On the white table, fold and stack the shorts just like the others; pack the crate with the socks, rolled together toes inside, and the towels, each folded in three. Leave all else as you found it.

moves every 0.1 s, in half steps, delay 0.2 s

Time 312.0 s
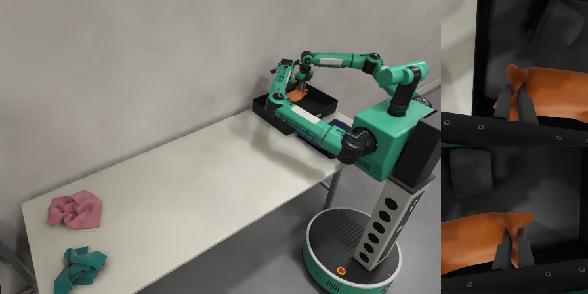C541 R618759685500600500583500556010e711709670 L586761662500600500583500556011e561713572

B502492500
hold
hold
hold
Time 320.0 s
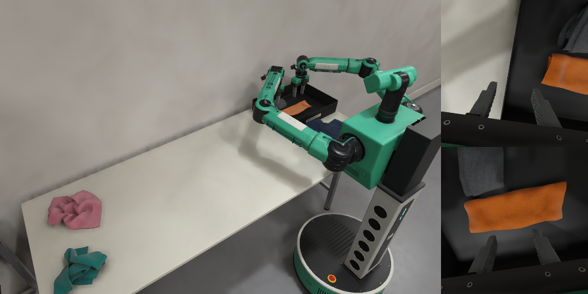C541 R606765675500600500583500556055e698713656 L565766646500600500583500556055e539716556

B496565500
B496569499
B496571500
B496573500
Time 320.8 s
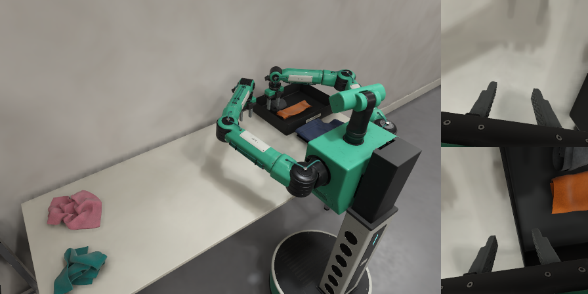C541 R560765639500600500583500556055e652713620 L519766610500600500583500556055e493716520

B496576500
B496575500
B496574500
B495572500
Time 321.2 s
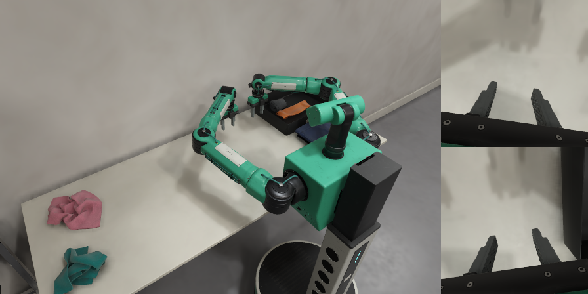C541 R534764620500600500583500556055e627712601 L493766590500600500583500556055e468716501

B496568500
B496565499
B496562500
B496559500
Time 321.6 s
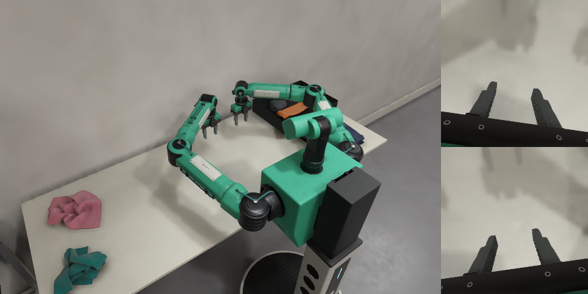C541 R514764604500600500583500556055e609713587 L473766574500600500583500556055e450716487

B497554500
B497550500
B497545500
B498539500
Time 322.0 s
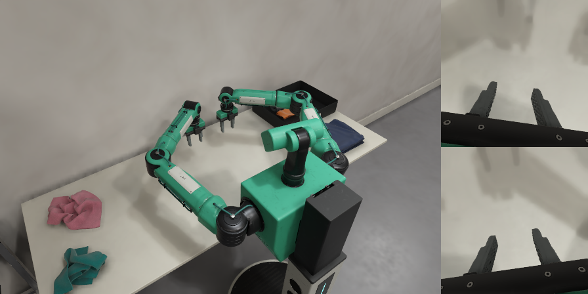C541 R493764588500600500583500556055e586712569 L452766558500600500583500556055e426716469

B498533500
B498527500
B499522500
B500516500
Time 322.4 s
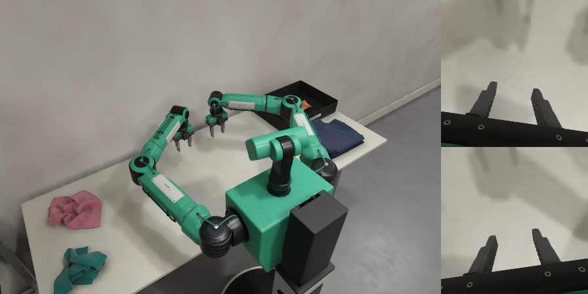C541 R482765579500600500583500556055e574713560 L440766549500600500583500556055e415716460

B500509500
B500505501
B502508509
B506517522
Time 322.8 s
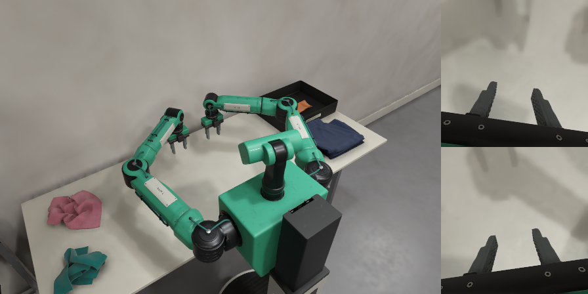C541 R478765576500600500583500556055e571712557 L436766547500600500583500556055e411716457

B511529536
B515540549
B517550560
B519557568
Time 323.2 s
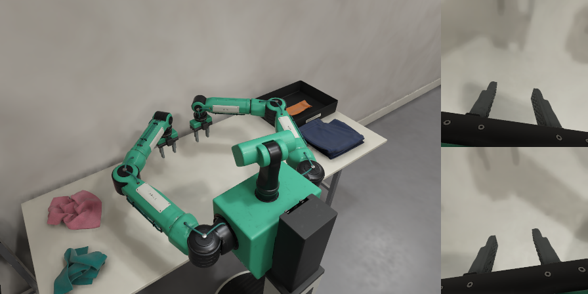C541 R451765566500600500577501564055e544713556 L413766533500600500577500564055e396716441

B520561573
B520563576
B520563577
B519561575
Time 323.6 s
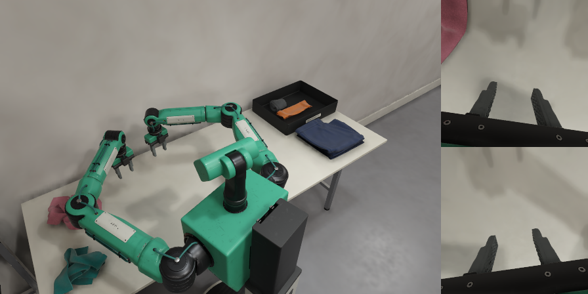C541 R403765540500600500565500576055e504712548 L371766500500600500564500577055e374716412

B518556569
B516549560
B514540549
B511530536
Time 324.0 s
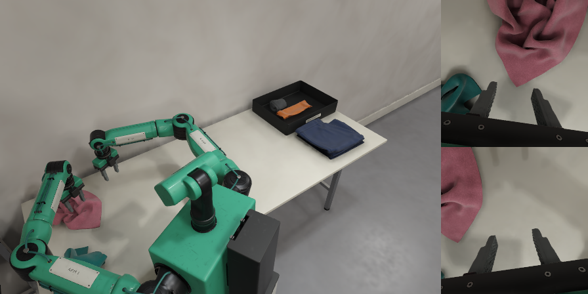C541 R354765498500600500547500588055e451712528 L332766453500600500547500588055e353716367

B507518522
hold
hold
hold
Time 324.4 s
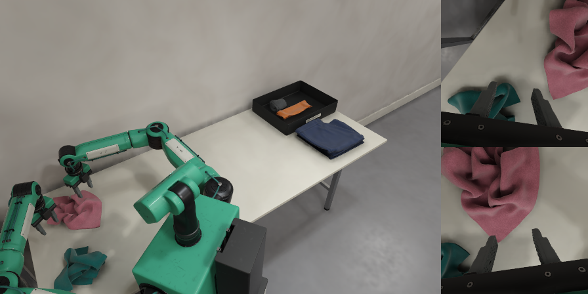C541 R336765477501600500539499592055e424712513 L317766430500600501539499592055e345716341

hold
hold
hold
hold
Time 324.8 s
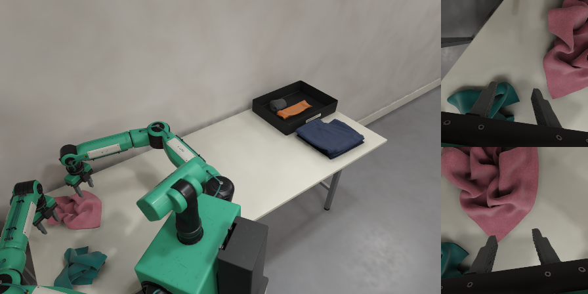C541 R336765478500600500539500592055e424713513 L318766431500600500539500592055e345716342

hold
R485508519500500500497 L525504520500514500497
R466518538 L545512541500528500494
R459524545500500500497 L553518551500536500500
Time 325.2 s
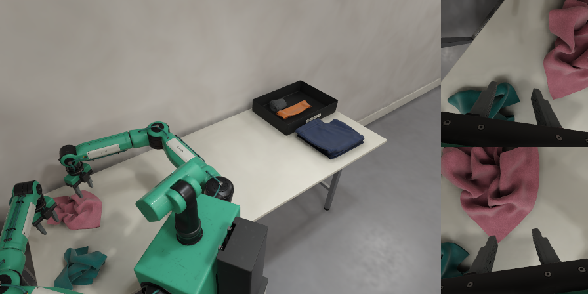C541 R335765480500600500539500592052e424713512 L319766432500600500542500591052e345716343

R463524544500500500494 L549518549500536500500
R466522538 L549520545500536500500
R468522536502500502500 L545520541500536500495
R470524534 L542522537500536500500
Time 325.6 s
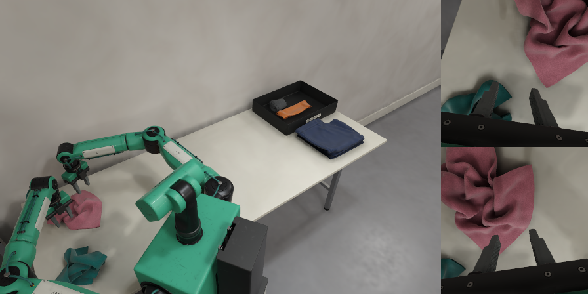C541 R328770488501600499539500592046e420716509 L329770442500600500561500579049e347718349

R474524530502502502495 L538522534500534500497
R476524527 L534524532502534500500
R481524523500500500497 L530526530502536500497
R483526519 L526526526500536500500
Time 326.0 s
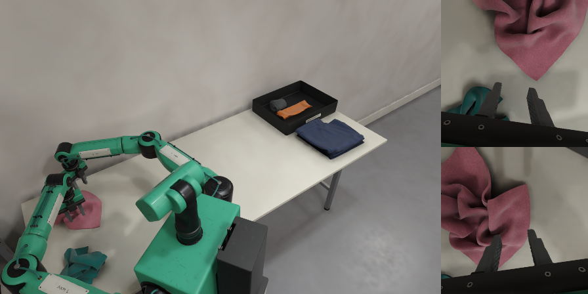C541 R321776496500600500540500592041e415720504 L338775451500600500581500558041e349722358

R485526515 L523526523500534502500
R489526513 L519528519500526500500
R491524509 L517530517500518500500e510512525
R491526509 L513530515500514500500
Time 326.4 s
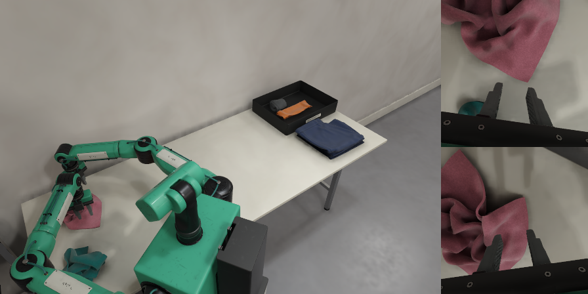C541 R317782500500600499539501592038e411724500 L342781456500600500593500537038e351726364

R494528508502500500497 L511532515502514500497
R496526506 L509534513502514500500
R500528502 L507534508500514500500
R500516500 L504520504
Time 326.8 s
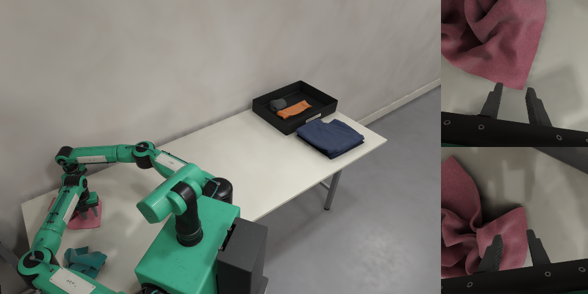C541 R315787502500600500540500592035e409728497 L344788460500600500596500529035e352728366

hold
L502498496
hold
hold
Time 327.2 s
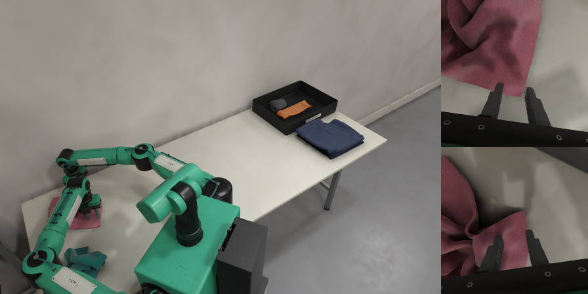C541 R314790503500600500540500592035e408730496 L345792461500600500597500524035e353731368

L500498498
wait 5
R504498496 L502498496
R504496494
hold
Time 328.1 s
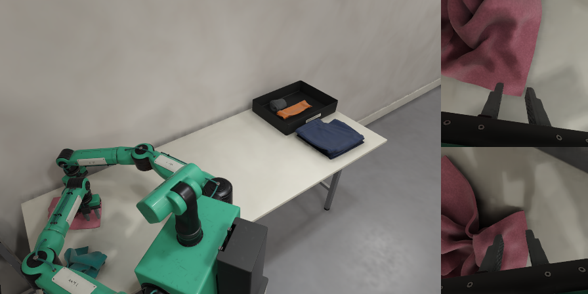C541 R314790502500600500540500592035e408730496 L345792461500600500597500524035e353731368

hold
R502498498
R502500498
R502506498 L500506498
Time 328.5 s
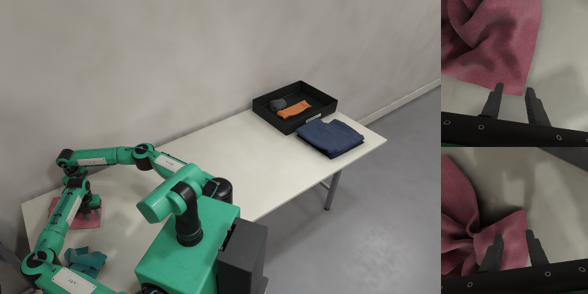C541 R315790502500600500540500592035e409730497 L345792460500600500597500524035e353731368

R502514498 L500514498
R502518498 L500518498
R502518498 L500516498
R502516498 L500518498
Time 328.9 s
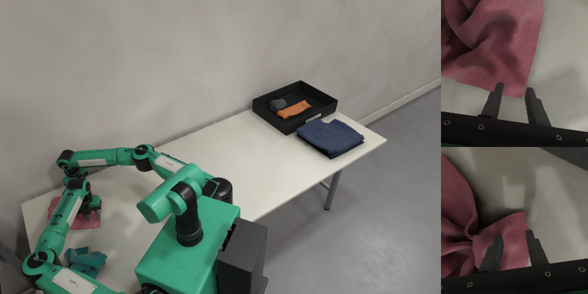C541 R314793502500600500540500592035e408731496 L345794461500600500597500524035e353732368

R502516498 L500518500
R502518498 L500518500
R502518498 L498516498
hold
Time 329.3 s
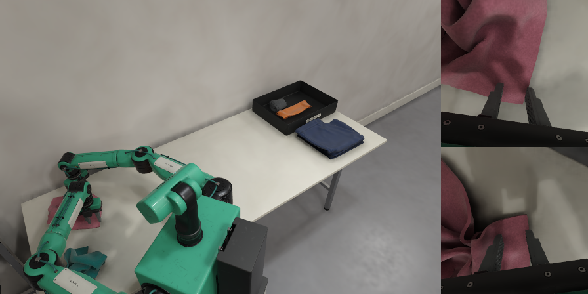C541 R314797503500600500540500592035e408734495 L344798461500600500597500524035e353735369

L500502498
hold
R504508498
hold
hold
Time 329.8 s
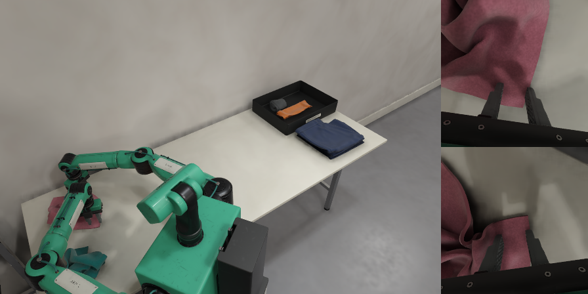C541 R314797502500600500539500592035e408734495 L344800461500600500597500524035e353735369

R502504496502500500495 L498500498500502500495
R500502496502500500490 L496500498500502500490
R500502494500500498490 L496500498
R502502496500500498497 L496500498500500500497
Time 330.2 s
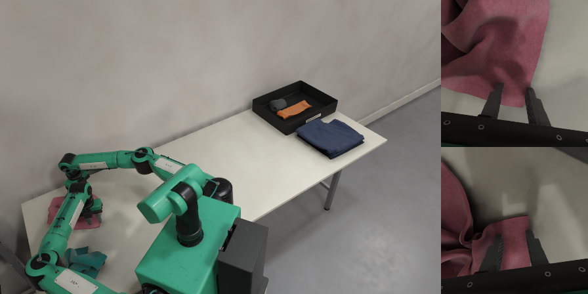C541 R314797502499600500540501592026e408734495 L344800461500600500597500523025e353735369

R502504494 L496500496
R502502494502500500495 L496500496502500500494
R501502492
R501504492502500500495 L496502496500500500496
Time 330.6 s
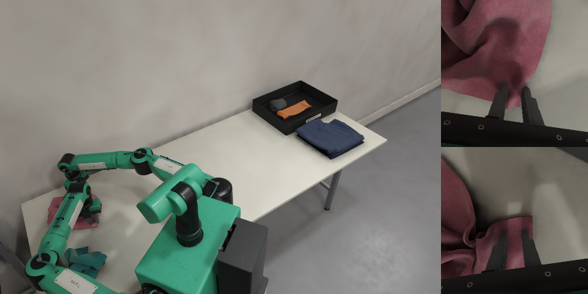C541 R314797502500600499539501592022e407734494 L343800461500600500597500523022e353735369

R501504492
R502504494500500500497 L498500498500500502496
R501504492 L496500498
R501504492500500500497 L496502496500500500497
